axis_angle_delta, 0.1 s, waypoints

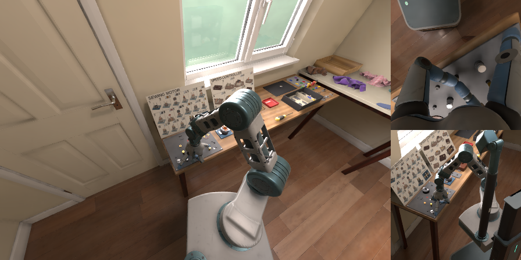R 418 160 750, -1 0 -100, 78 62 -1, 1, tips 0 -10 127, 120 0 142, 0 10 127, -119 0 142. Base. Head -1 50. Camera 17 162 1496, 64 -1 -77, -1 -100 0

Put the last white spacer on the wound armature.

position: 0.0 0.0 2.1; gripper: 0.0; thumb: 0.0 0.3 -0.2; index: -0.9 0.0 0.7; middle: 0.0 -0.4 -0.2; ring: 0.9 0.0 0.7
base: 0.1 0.0 0.0
head: 0.4 0.1
